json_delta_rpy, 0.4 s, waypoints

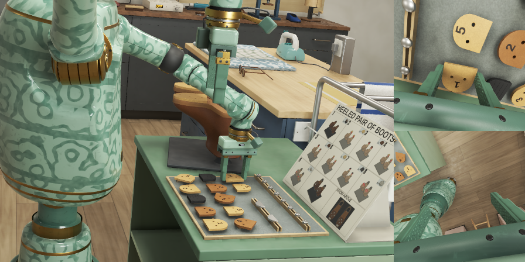R 319 -352 432, 0 0 -100, 0 -100 0, 110. L 486 274 31, -1 0 -100, -96 -27 1, 57. Base. Camera 160 -1557 702, 11 95 -28, 99 -8 10

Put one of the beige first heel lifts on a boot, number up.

{"right": {"position": {"x": 0.0, "y": -0.1, "z": 0.0}}, "left": {"position": {"x": -0.4, "y": 0.5, "z": 20.5}, "rotation": {"roll": 0.0, "pitch": -0.1, "yaw": 0.0}, "grip": 0.43}, "base": {"forward": 0.0, "left": -0.1, "turn_left": 0.0}}
